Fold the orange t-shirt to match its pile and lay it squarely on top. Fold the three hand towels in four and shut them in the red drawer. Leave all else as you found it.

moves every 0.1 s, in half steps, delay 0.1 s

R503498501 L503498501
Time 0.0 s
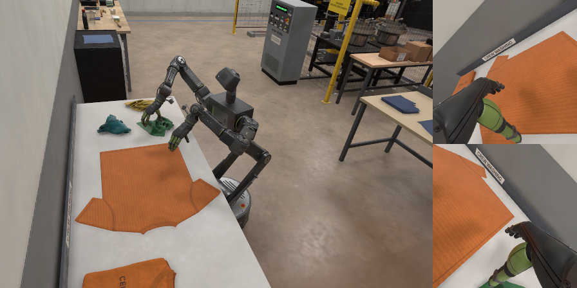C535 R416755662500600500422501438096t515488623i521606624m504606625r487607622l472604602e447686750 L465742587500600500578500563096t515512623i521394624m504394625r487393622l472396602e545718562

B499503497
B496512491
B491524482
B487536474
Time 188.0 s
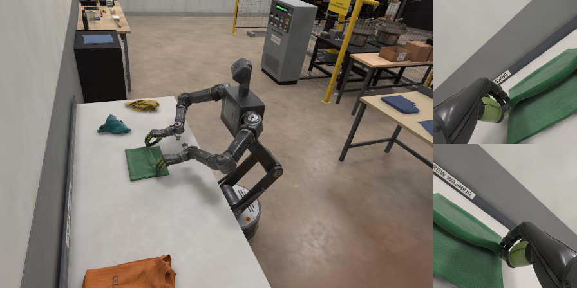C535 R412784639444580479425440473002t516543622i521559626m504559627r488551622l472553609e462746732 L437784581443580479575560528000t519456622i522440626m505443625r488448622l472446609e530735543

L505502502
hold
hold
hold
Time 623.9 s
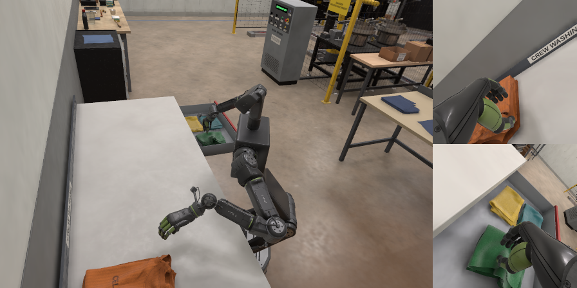C535 R503805721506599486462516591023t515528624i521565625m504566625r487565622l473567610e578716702 L467760452462591481581542540043t515482624i521424625m504424625r488424621l472421609e577743448

R486530478500496500500t500505499m500499500r500497500l500498500
R488530483500496500500t500503500i500498500m500496500
R492532486500496500500t500504499i500498500m500499500l500498500
R494532492500496500500t500500501i500498500m500497500
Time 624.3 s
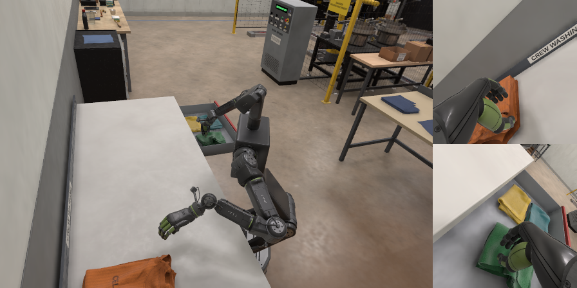C535 R501810717507599486459516590017t515532624i521563625m504564625r487563622l473565610e572717703 L467760452462591481581542540043t515482624i521424625m504424625r488424621l472421609e577743448

R497532497t500505499i500497500
R497532499500498500500t500498500i500501500m499500500
R499534498t500499500i500500501m500499500
R500528500
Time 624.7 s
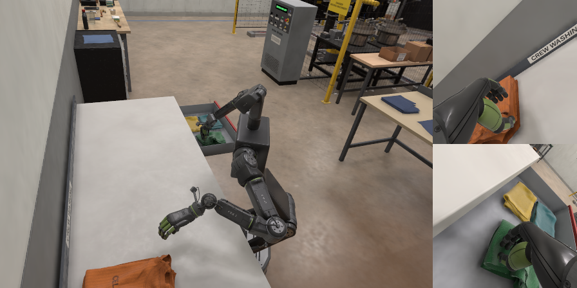C535 R500819716507599486457516589013t515534624i521561625m504562625r487562622l473564610e568718704 L467760452462591481581542540043t515482624i521424625m504424625r488424621l472421609e577743448

R500520500i500499500m500499500
R498510501t500503500i500497499m500499500r500493500l500494500
Rt501506499i500496499m500499500
R501502497t500504499i500498499
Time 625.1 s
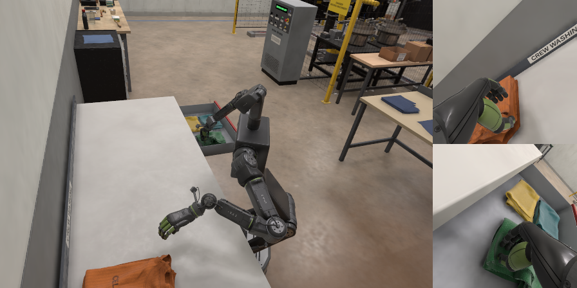C535 R500822716507599486457516589012t515533624i521560625m504560625r487559622l473561610e565719704 L467760452462591481581542540043t515482624i521424625m504424625r488424621l472421609e577743448

Rl500497499
Rt500499500r500498500
Rl500499500
R498502501500502500500i500500501
R496502500500504500500t500499501
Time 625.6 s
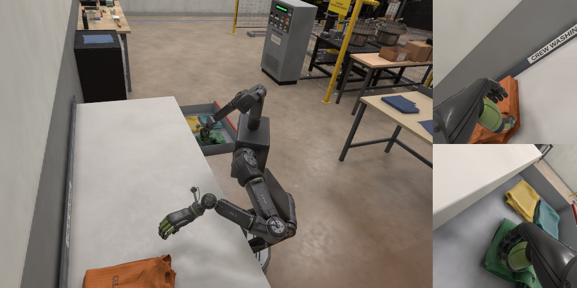C535 R500822716507599486457516589009t515535624i521558624m504559625r487555622l473557609e565719704 L467760452462591481581542540043t515482624i521424625m504424625r488424621l472421609e577743448

R491502500500508500500
R487502501499510498500l500499500
R486502502499512498500m500500501
R484502503500512500500t500501500r500499500l500499500
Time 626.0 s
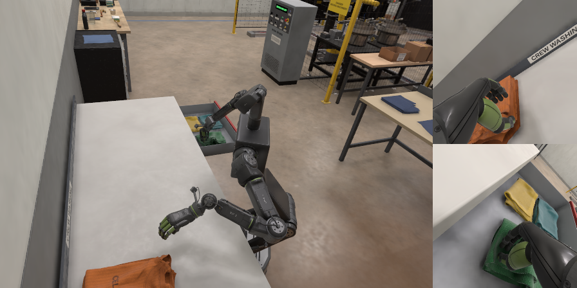C535 R498823716506599486462516591009t515534624i521557625m504558624r487554622l473556609e562720704 L467760452462591481581542540043t515482624i521424625m504424625r488424621l472421609e577743448

R485502505500512500500i500501500l500499500
R486502504500512500500i500500501r500499500l500499500
R486500504500512500500m500501501
R486502504500512500500l500499500
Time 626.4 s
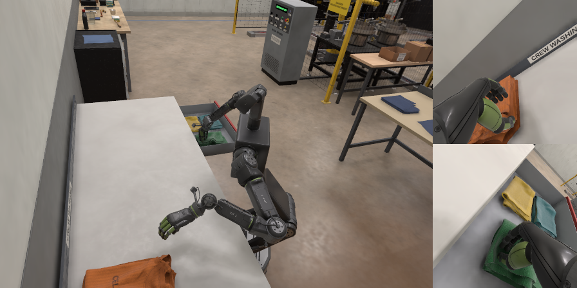C535 R496823717505599485471515594008t515534625i521556625m504557625r487553622l473555609e559721704 L467760452462591481581542540043t515482624i521424625m504424625r488424621l472421609e577743448

R485502506500512500500t500502500m500500501r500499500l500499500
R485502506498514501500i500500499l500498500
R485502506498512501500r500498500e478498499
R487502506500512500500t500502499m500500501
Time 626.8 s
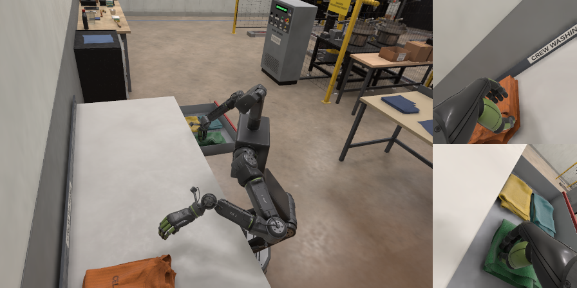C535 R493823718503599484480516597006t515535625i521555625m504556625r487552622l473554609e556721703 L467760452462591481581542540043t515482624i521424625m504424625r488424621l472421609e577743448

R487500506500510500500i500500501
R491502504499508498500m500501500
hold
R498502501500502500500
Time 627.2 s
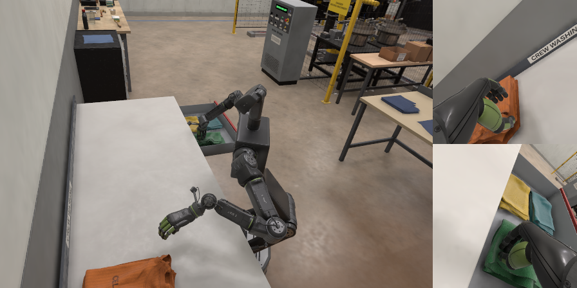C535 R491823719502599484486516598004t515536624i521554625m504555625r487551622l473553609e552721703 L467760452462591481581542540043t515482624i521424625m504424625r488424621l472421609e576743448

hold
hold
R500490500
R500478500500498500500
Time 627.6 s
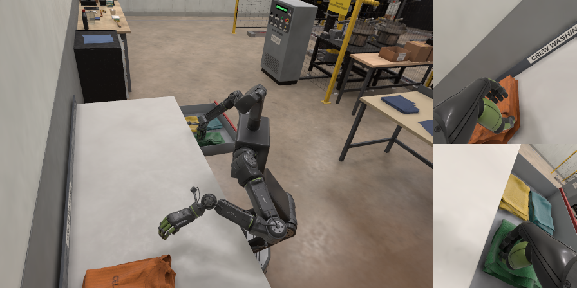C535 R491822719502599484487516598004t515536624i521554625m504555624r487551622l473553609e552721703 L467760452462591481581542540043t515482624i521424625m504424625r488424621l472421609e576743448

R502466499500496500500
R503456501500496500500
R503452501500496500500t500496500i500507500m500505500r501507500l498511500
R503456501500494500500l498510500
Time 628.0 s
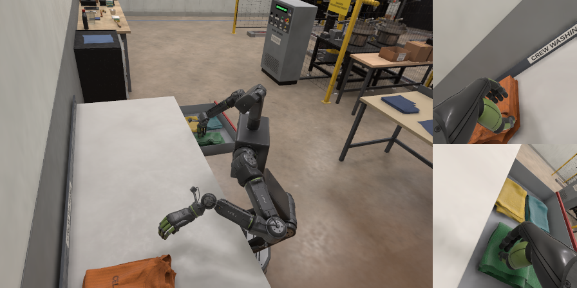C535 R491815719502599485484516597004t515537624i521555625m504556625r487551622l473553609e556719703 L467760452462591481581542540043t515482624i521424625m504424625r488424621l472421609e576743448

R504458505502492499500
R506458508502494499500r500506500l501503500
R509458511501494502500
R511458515501494502500
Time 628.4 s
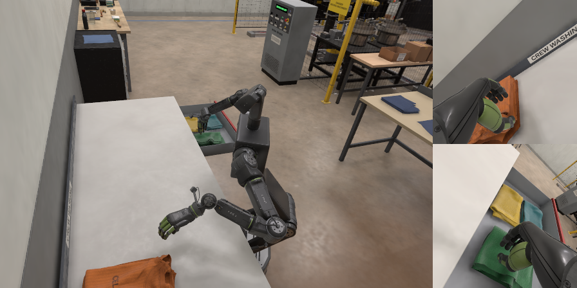C535 R492807720503599486480515597013t515533624i521562625m504561625r488558622l471563609e563718704 L467760452462591481581542540043t515482624i521424625m504424625r488424621l472421609e576743448

R514460516502492499500
R514460518502494499500
R518460521502494499500
R519462524503494501500
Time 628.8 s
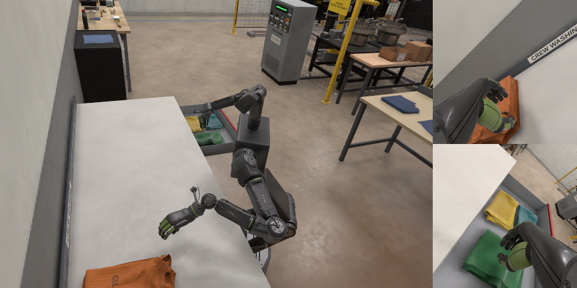C535 R496797725503599487475513596014t515533624i521562625m504561625r488562622l472564609e571716703 L467760452462591481581542540043t515482624i521424625m504424625r488424621l472421609e576743448

R521464528503494501500
R522464530502492499500
R524464531502492499500
R525468533503494501500
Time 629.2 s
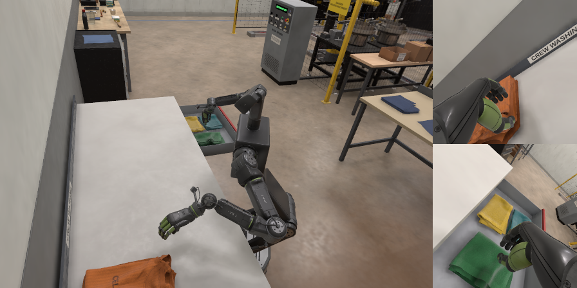C535 R500789731504599489469512594014t515533624i521562625m504561625r488562622l472564609e578716702 L467760452462591481581542540043t515482624i521424625m504424625r488424621l472421609e576743448

R521474528501496502500
R513480520500496500500
R505488511
hold
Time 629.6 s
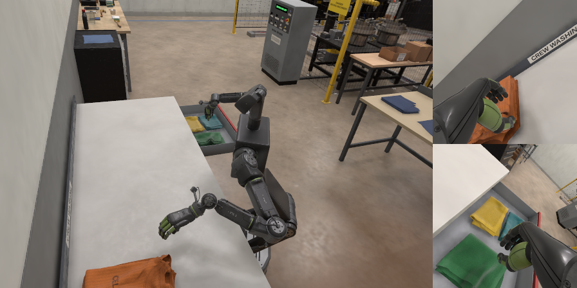C535 R505784737503599490466511594014t515533624i521562625m504561625r488562622l472564609e584716701 L467760452462591481581542540043t515482624i521424625m504424625r488424621l472421609e576743448

hold
R499500498
hold
B500495496
B500487490
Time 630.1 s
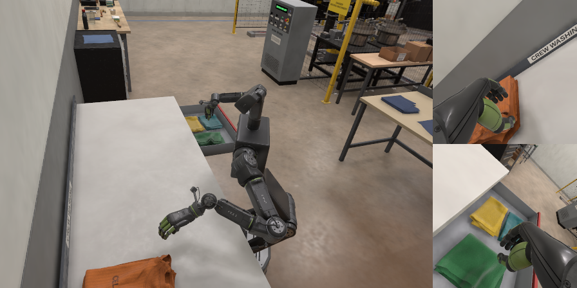C535 R505784737504599490466511594014t515533624i521562625m504561625r488562622l472564609e584716701 L467760452462591481581542540043t515482624i521424625m504424625r488424621l472421609e576743448

B500477482
B499468475
B499460468
B499452463
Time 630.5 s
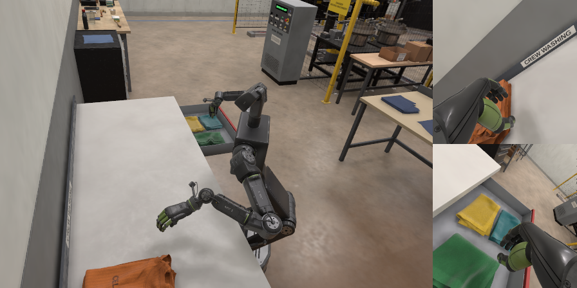C535 R514784748503599490471511595014t515533624i521562625m504561625r488562622l472564609e592716709 L462760465461591484583542536043t515482624i521424625m504424625r488424621l472421609e572743456

B498447459
B498442455
B498439452
B497437450
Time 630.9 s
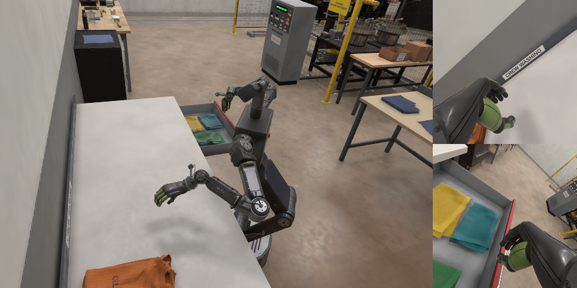C535 R541784775502599489483511598014t515533624i521562625m504561625r488562622l472564609e613716726 L455760500459591488587542526043t515482624i521424625m504424625r488424621l472421609e563743478

B497438451
B498439452
B498441454
B498446457
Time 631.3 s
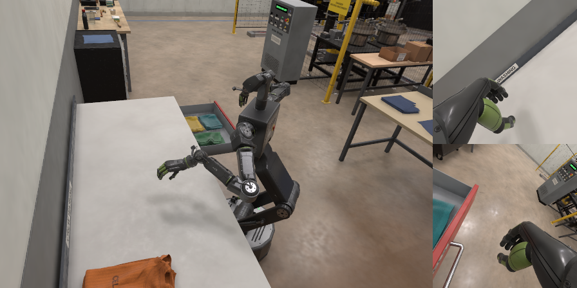C535 R577785803500599489497511599014t515533624i521562625m504561625r488562622l472564609e642716744 L452760544458591494590542513043t515482624i521424625m504424625r488424621l472421609e555743506

B498452462
B499459467
B499466474
B500475481
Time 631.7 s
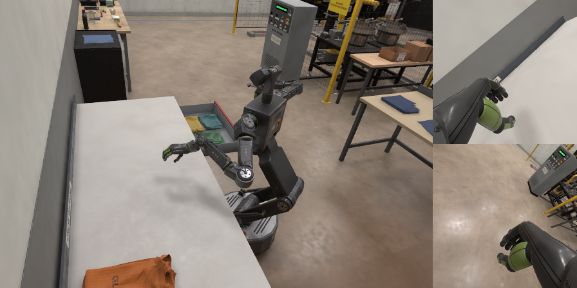C535 R609785821499599489509511599014t515533624i521562625m504561625r488562622l472564609e666716754 L454759579458591499591542502043t515482624i521424625m504424625r488424621l472421609e552743528

B500485488
hold
hold
hold
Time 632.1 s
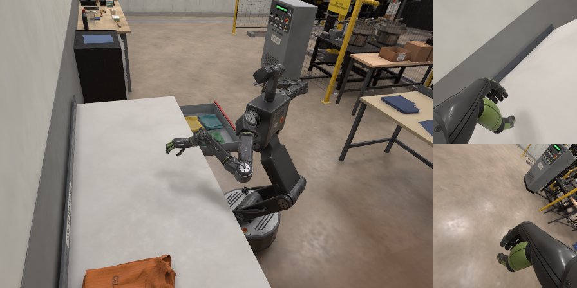C535 R621785826498599489513511599014t515533624i521562625m504561625r488562622l472564609e675716757 L456759591458591501591542498043t515482624i521424625m504424625r488424621l472421609e551743536

hold
hold
hold
hold
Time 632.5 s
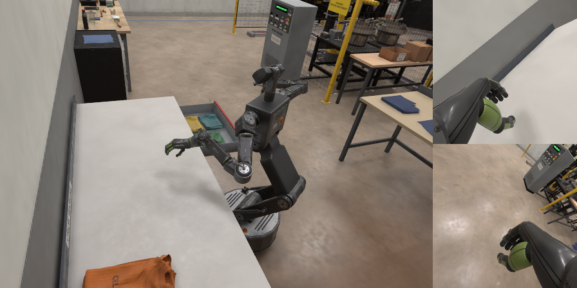C535 R620784825498599489513511599014t515533624i521562625m504561625r488562622l472564609e675716757 L455760590458591501591542498043t515482624i521424625m504424625r488424621l472421609e551743536

hold
hold
R490500498504494500500
R482502495507488501500m500501500
